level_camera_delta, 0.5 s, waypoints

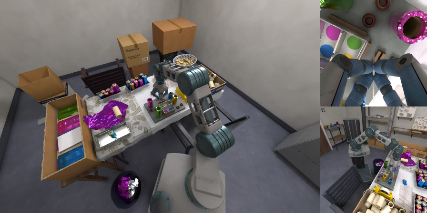R 1 656 568, 0 100 0, -20 0 98, 6, tips 0 -12 156, 13 0 156, 0 12 156, -13 0 156. Base. Head 19 54. Camera 765, 0 81 59, 100 0 0

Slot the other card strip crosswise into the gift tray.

R545480445499431500494t500504498i493500497m500493497r507500497 B500500500
